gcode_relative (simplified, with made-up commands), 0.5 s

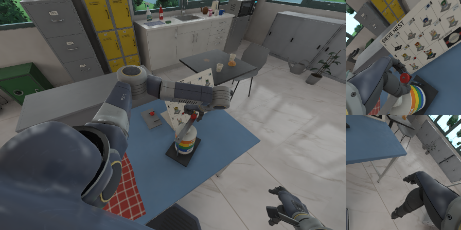R 353 -267 902, 0 1 -100, 100 0 0, 96, tips 15 -12 123, 21 102 125, 4 107 125, -12 107 122, -28 105 102. L 532 160 1020, 0 0 -100, -45 -89 0, 42, tips 15 -18 124, 24 -75 125, 7 -75 125, -10 -40 66, -21 -39 59. Base. Head 30 48. Camera 101 39 1511, 58 33 -75, 50 -87 0

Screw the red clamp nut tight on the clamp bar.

T2 G91 G1 X0.0 Y0.0 Z0.0 A0.0 B0.0 C0.0 S26.7
T2 M100 (thumb) 0.0 -9.6 -0.5
T2 M100 (index) -0.2 7.0 -0.1
T2 M100 (middle) -0.5 7.7 0.1
T2 M100 (ring) 0.0 0.0 -1.1
